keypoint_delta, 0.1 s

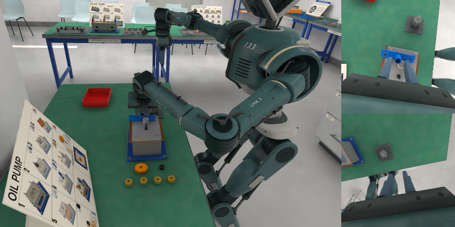R -27 379 1114, 0 100 0, -14 0 99, 26. L -92 488 793, -10 86 50, 99 5 12, 32. Base. Camera 638, 2 52 85, 100 -4 0

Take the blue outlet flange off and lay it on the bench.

R500500500 L500511506499500499499500499 B500500500
